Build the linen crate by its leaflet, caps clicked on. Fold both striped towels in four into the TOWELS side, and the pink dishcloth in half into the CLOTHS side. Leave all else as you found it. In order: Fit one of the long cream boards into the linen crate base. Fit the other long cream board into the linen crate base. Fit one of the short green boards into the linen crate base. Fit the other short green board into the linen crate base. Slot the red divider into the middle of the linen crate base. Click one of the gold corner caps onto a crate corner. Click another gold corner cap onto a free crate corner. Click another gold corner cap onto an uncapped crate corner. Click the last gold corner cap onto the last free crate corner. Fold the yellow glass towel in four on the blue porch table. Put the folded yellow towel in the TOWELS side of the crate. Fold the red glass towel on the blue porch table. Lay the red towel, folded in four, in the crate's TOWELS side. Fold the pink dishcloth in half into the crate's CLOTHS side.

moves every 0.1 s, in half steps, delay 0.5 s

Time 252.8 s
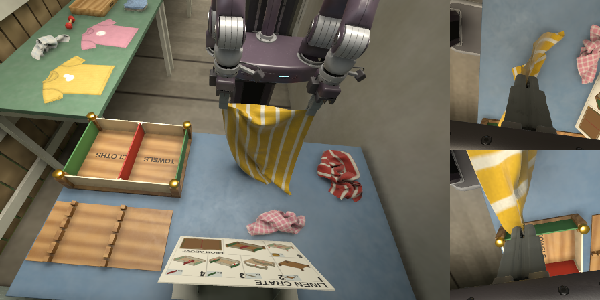C556 R505621373500600500495500400003e502519425 L576621370500600500495500400002e589523425

R500492503 L500492503
R500480503e500484500 L500480503e499484498
R500466503e500466497 L500468503e500468497
R500456503e499458498 L500456503e499458498
R500448503e500458506 L500446503e501456504
R501450502e500460503 L500450503e500460503
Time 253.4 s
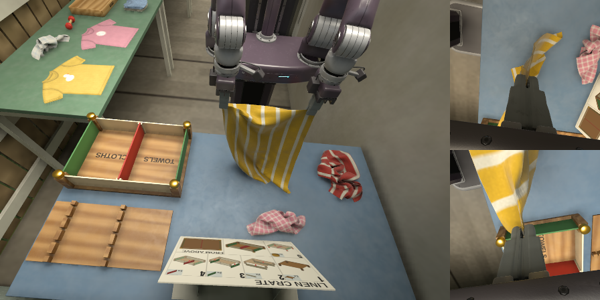C556 R505621373500600500495500400003e502519425 L576621370500600500495500400002e589523425

R501458502e499462498 L500458503e500462497
R501460502e500462497 L501460502e500462497
R500462503e499462498 L501462502e500462497
R500462503e499462498 L500462503e499462498
R500460503e500462500 L501460504e500462500
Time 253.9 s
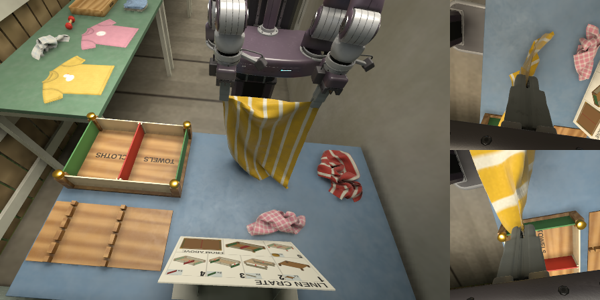C556 R505610373500600500495500400003e502508426 L576610370500600500495500400002e590512426

R501460504e500462500 L501460504e500462500
R501460504e499460498 L500460503e500462497
R500464503e499462496 L500464503e499462496
R500470503e501464492 L501470502e499464493
R500484503e499478493 L501484502e499478493
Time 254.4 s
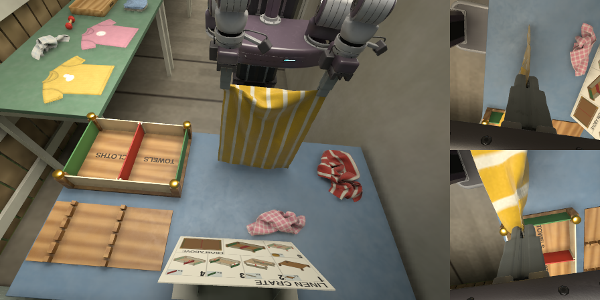C556 R505600373500600500495500400003e502498426 L576599370500600500495500400002e590501426

Le499494496
L500498503
hold
hold
hold
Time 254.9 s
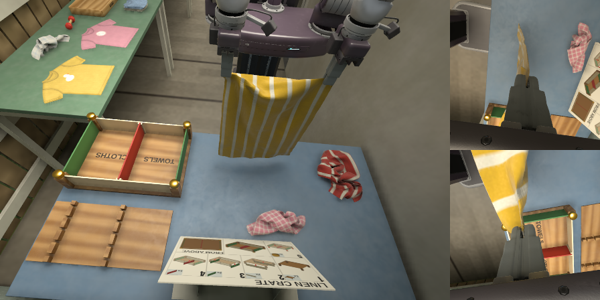C556 R505590373500600500495500400003e503488425 L576590370500600500495500400002e589492424

hold
hold
hold
hold
hold
